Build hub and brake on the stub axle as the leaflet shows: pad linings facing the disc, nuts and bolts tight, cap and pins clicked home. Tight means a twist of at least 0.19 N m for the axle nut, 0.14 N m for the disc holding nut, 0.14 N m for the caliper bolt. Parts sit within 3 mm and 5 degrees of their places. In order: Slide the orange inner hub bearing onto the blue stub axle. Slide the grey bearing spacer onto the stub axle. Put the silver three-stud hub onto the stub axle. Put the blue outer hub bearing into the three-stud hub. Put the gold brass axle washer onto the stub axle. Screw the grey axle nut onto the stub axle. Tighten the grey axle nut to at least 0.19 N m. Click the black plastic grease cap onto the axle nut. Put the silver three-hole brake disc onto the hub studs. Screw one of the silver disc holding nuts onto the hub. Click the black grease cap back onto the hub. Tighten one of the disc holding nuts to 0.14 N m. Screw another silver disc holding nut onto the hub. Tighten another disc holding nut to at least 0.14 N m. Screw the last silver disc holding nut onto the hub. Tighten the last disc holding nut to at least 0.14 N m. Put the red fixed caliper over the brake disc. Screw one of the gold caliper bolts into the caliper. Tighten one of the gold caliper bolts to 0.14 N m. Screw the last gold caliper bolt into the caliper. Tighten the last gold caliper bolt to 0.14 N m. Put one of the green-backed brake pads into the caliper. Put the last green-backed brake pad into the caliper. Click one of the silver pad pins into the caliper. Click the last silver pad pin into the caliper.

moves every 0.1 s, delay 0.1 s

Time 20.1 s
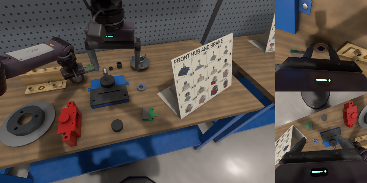C551 R484567326500600500400500500110e543485263 L408642391483594530413500450051e408550300 E500550

L511457496499505500500
L518448494499508500500
L523444492499510500500
L526442492499512500500
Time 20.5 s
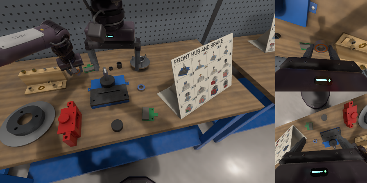C551 R484567326500600500400500500110e543485263 L414623390486594531409500459051e406539297 E500550

L530446491498514500500
L540459489499519500500e507478498
L551474487499524500500e506484498
L558487485500527500500e505492500
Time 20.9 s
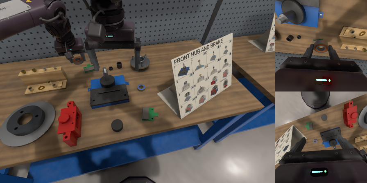C551 R484567326500600500400500500110e543485263 L429603386494595532401499483051e406529295 E500550

L559496484501527499500e505495501
L552502485502525499500e504499502
L542506488502520500500
L526511492501512500500
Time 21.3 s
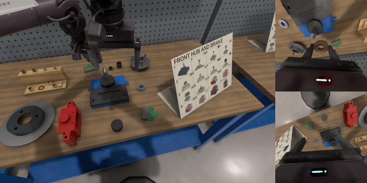C551 R484567326500600500400500500110e542485263 L452602380507594533402499522051e407528295 E500550

L512514496500505500500
L504508499
L501502499
L501499498501500500500
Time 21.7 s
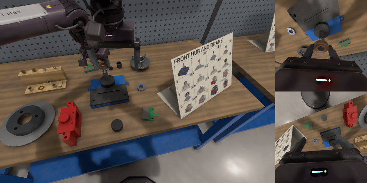C551 R484567326500600500400500500110e542485263 L457606379509594533404499529051e408530296 E500550

hold
hold
L500502500500500499500
L500507501
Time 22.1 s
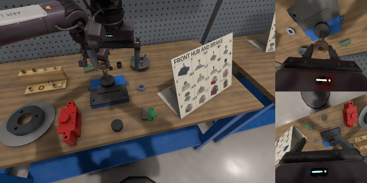C551 R484567326500600500400500500110e542485263 L457607379510594533404499529051e407531296 E500550

L500509501
L501510499
L501516498
L501522498
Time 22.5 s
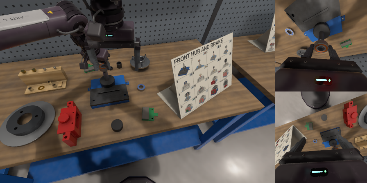C551 R484567326500600500400500500110e542485263 L457612379510594533404500529051e407534297 E500550

L501527499
L501531499e504513506
L501526499
L501519499
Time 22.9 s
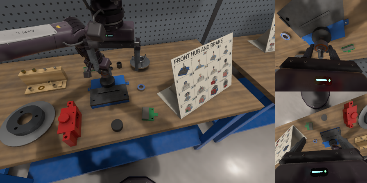C551 R484567326500600500400500500110e542485263 L457625379510594533404500529051e407539298 E500550

L501513499
L501508499
L501503499
hold
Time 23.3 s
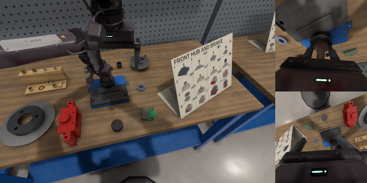C551 R484567326500600500400500500110e542485263 L457630379510594533404500529051e407541299 E500550

hold
hold
L501500499500500500510
hold
L501499499
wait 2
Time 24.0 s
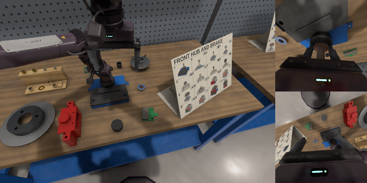C551 R484567326500600500400500500110e542485264 L457630379510594533404500529061e407542299 E500550

hold
hold
hold
L501490499
L501480498
